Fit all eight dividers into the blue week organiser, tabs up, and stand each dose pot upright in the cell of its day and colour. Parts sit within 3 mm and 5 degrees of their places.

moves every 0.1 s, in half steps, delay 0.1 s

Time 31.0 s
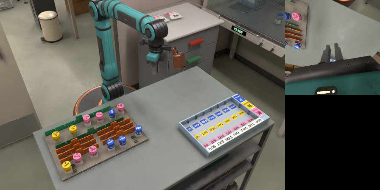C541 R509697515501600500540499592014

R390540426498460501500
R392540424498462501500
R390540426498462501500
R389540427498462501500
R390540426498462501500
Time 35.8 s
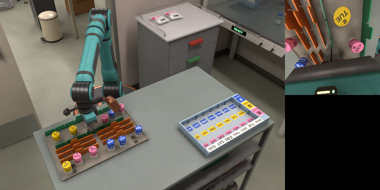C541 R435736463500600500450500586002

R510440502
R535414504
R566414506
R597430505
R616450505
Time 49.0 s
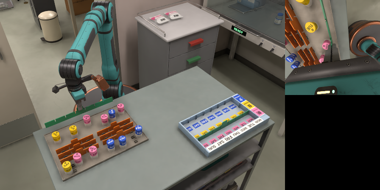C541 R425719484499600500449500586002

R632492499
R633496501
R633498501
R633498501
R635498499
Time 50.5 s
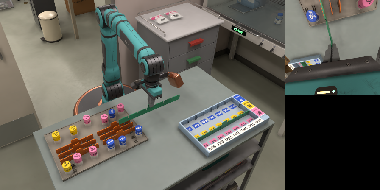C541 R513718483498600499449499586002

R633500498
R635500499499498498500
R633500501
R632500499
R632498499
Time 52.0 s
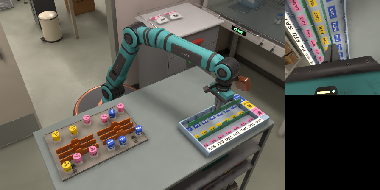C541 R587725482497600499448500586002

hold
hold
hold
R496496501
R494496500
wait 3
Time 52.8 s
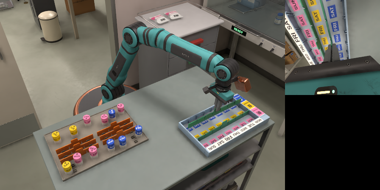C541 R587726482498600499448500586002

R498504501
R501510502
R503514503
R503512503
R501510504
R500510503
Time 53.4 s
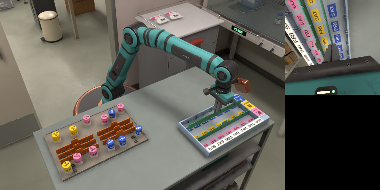C541 R588728482498600499448500586002

R500512503
R498514501500500497500
R497520500
R494522500502500496500
R496524498
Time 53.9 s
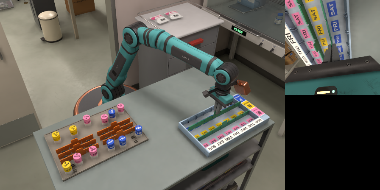C541 R588732482499600499448500586002

R497522500
R497514500
hold
hold
hold
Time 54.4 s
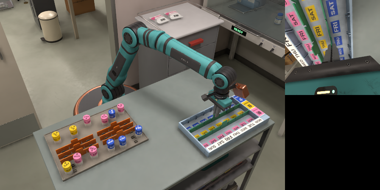C541 R588736482500600500448500586002

R498498501500500500518
hold
hold
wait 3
R485474498
R466452495
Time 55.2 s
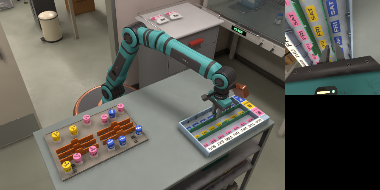C541 R588736482500600500448500586020

R433440487
R403448483
R382468478
R374480477
R373490476
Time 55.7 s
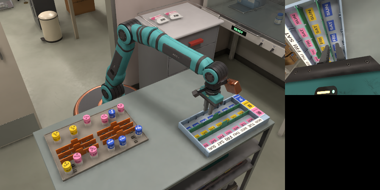C541 R570727479500600500448500586020

R373494476
R373496476
R373498476
R373498476
R374498477
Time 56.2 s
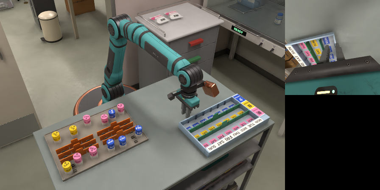C541 R543726473500600500448500586020

R374498477
R374498477
R374496477
R374496477500502500500
R374496477
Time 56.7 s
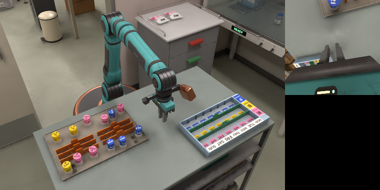C541 R518726468500600500448500586020

R374496477
R374498477
R376498476
R376500476
R380502477
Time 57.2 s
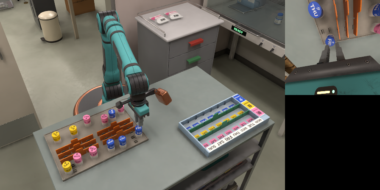C541 R490726462501600500449500586020

R398508483
R424512489
R458510494
R483506499
hold
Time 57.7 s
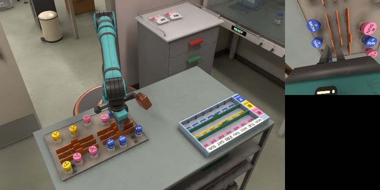C541 R469728457501600500449500586020

hold
hold
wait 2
R503496503
R504496505
hold
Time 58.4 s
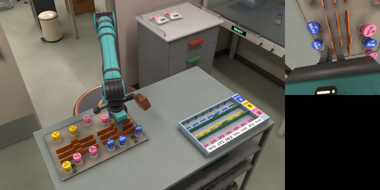C541 R469729457500600500449500586020

hold
hold
R500520503
R503540503
R503546503
R503530503
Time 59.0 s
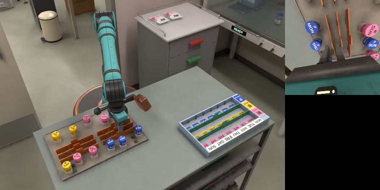C541 R469732458500600500449500586020

R500512503
hold
hold
R500498503500500500480
hold
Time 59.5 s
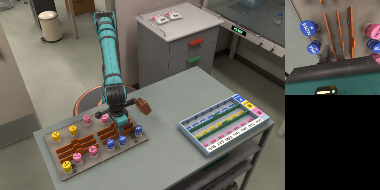C541 R470736458500600500449500586019

hold
hold
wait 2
R500466503
R503434503500502500500
R522402507498506501500
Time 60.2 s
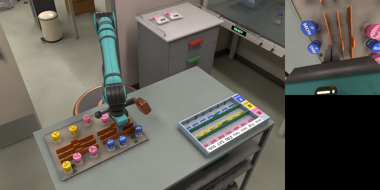C541 R470734458500600500449500586002

R546398513498514501500
R581424520498524501500
R609456527500532500500
R627484530500538500500
R634496532500540500500
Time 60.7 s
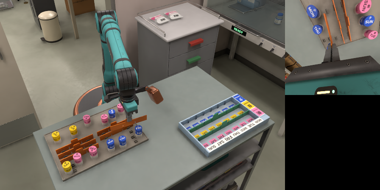C541 R484718461499600500463500593002

R635498534500540500500
R635500534500540500500
R635498534500540500500
R634500532500540500500
R634500532500540500500
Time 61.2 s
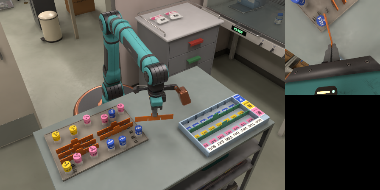C541 R517718468498600500496500600002

R634500532500540500500
R634498532500540500500
R634500532500540500500
R632498533500540500500
R634500532500540500500
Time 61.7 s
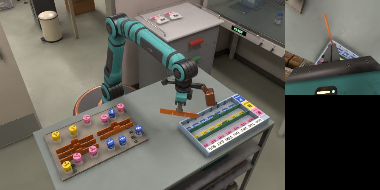C541 R546718475497600501527500596002

R632498533500540500500
R634498532500538500500
R632498533500538500500
R634498532500540500500
R631500532500540500500
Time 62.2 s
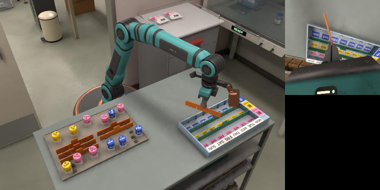C541 R576718482497600502555500584002

R631498532500540500500
R631500532500540500500
R631500532500540500500
R631506532502540499500
R624514530502536499500
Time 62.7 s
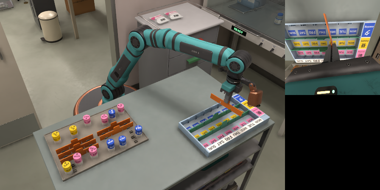C541 R605719489497600503578501563002

R593532522502528499500
R554544514500518500500
R521536506
hold
R498502501
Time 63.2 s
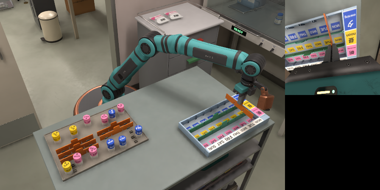C541 R619726492497600503586500552002

hold
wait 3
R496496498
R493496498
hold
hold
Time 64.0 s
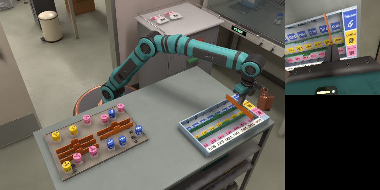C541 R618726492497600503586500552002

hold
R499502498
R500508497
R499512496
R499512496
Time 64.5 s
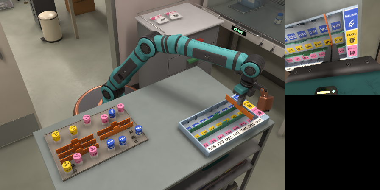C541 R618727492497600503586500552002

R499508496
R499508498
R499510498499500498500
R496512501497500497500
R496516501495500497500
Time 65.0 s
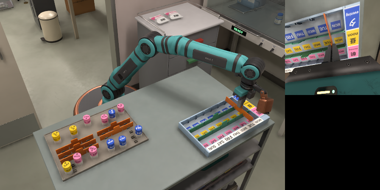C541 R619730491498600503586500552002

R495520504495500497500
R495526504496500498500
R497526503
R497518500
R497506500
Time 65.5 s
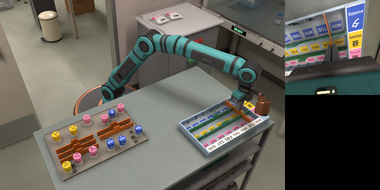C541 R618736492500600500586500552002

hold
R496498501500500500500
hold
hold
R497498500500500500518
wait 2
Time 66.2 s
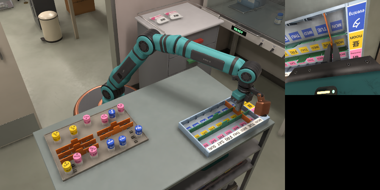C541 R618736492500600500586500552020

hold
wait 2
R490468501500498500500
R477444498500494500500
R442434492500484500500
R409448484500474500500
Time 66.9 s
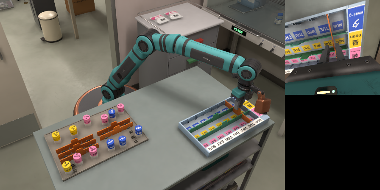C541 R615729491500600500584500555020

R381470479500466500500
R373484478500464500500
R369494481500464500500
R371498480500464500500
R370498478500462500500
